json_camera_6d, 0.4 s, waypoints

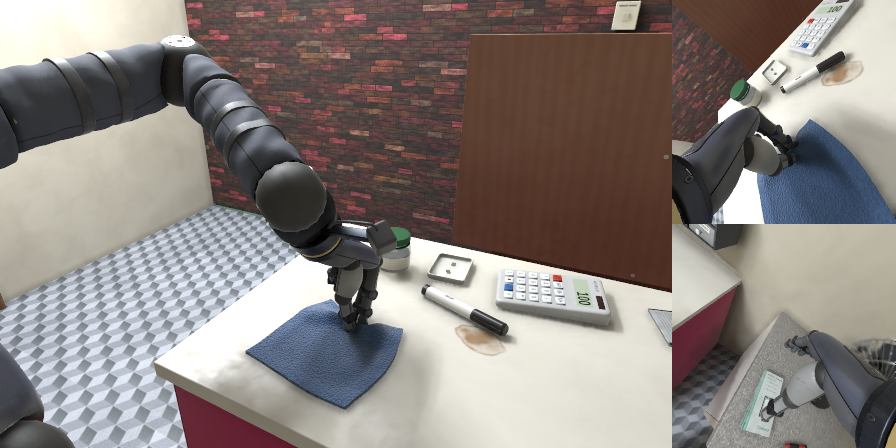R -75 106 102, 2 91 41, 86 19 -47, 96, tips 15 -12 123, 21 106 124, 4 106 125, -13 107 122, -28 104 102. L 28 125 616, -1 93 37, -61 29 -74, 3, tips 15 -32 125, 24 -49 125, 6 -51 126, -10 -40 66, -22 -39 59. Camera 376, -2 -91 -41
{"right": {"position": [-0.075, 0.106, 0.102], "rotation": [0.506, -0.365, 0.782, 0.862, 0.189, -0.470], "gripper": 0.096, "thumb": [0.015, -0.012, 0.123], "index": [0.021, 0.106, 0.124], "middle": [0.004, 0.106, 0.125], "ring": [-0.013, 0.107, 0.122], "little": [-0.028, 0.104, 0.102]}, "left": {"position": [0.028, 0.125, 0.616], "rotation": [0.794, 0.232, -0.561, -0.607, 0.293, -0.738], "gripper": 0.003, "thumb": [0.015, -0.032, 0.125], "index": [0.024, -0.049, 0.125], "middle": [0.006, -0.051, 0.126], "ring": [-0.010, -0.040, 0.066], "little": [-0.022, -0.039, 0.059]}}

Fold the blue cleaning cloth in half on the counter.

{"right": {"position": [-0.075, 0.106, 0.102], "rotation": [0.506, -0.365, 0.782, 0.862, 0.190, -0.470], "gripper": 0.096, "thumb": [0.015, -0.012, 0.123], "index": [0.021, 0.106, 0.124], "middle": [0.004, 0.106, 0.125], "ring": [-0.013, 0.107, 0.122], "little": [-0.028, 0.104, 0.102]}, "left": {"position": [0.027, 0.126, 0.616], "rotation": [0.794, 0.228, -0.564, -0.608, 0.299, -0.735], "gripper": 0.000, "thumb": [0.020, -0.073, 0.105], "index": [0.018, -0.031, 0.117], "middle": [0.004, -0.033, 0.115], "ring": [-0.010, -0.040, 0.062], "little": [-0.021, -0.039, 0.056]}}
